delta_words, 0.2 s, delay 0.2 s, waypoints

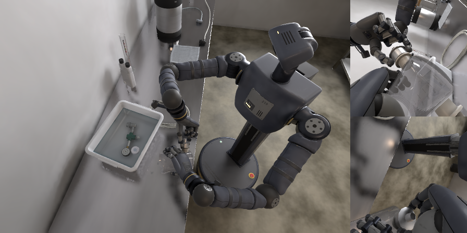R 50 756 369, 3 69 -73, 60 57 56, 18, tips 15 24 124, 14 68 126, 6 45 63, -10 42 57, -22 42 51. L -7 809 308, -59 74 31, 6 42 -90, 72, tips 17 -2 124, 21 -89 125, 4 -91 125, -13 -92 121, -27 -90 109. Camera 1945, 1 83 55, 100 -1 0

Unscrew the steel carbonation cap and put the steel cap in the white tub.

R right 0 tipnear 1 ccw 12 tipleft 13 close 15t501518495i504481495m500499501r500501499l501499500 L right 1 down 2 away 4 cw 4 tipright 4 close 15t498465496i499517499m500509499r501505500l500501501
